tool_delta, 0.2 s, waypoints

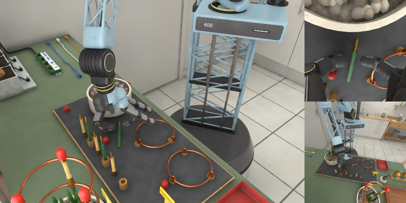R -125 654 677, 15 99 2, 96 -15 22, 21, tips 0 -24 158, 30 125 157, 0 20 159, -30 121 160. Camera 684, -1 62 78, 100 1 0

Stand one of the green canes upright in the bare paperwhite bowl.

R500498510500500499501t500501500i500499500m500501500r500504496
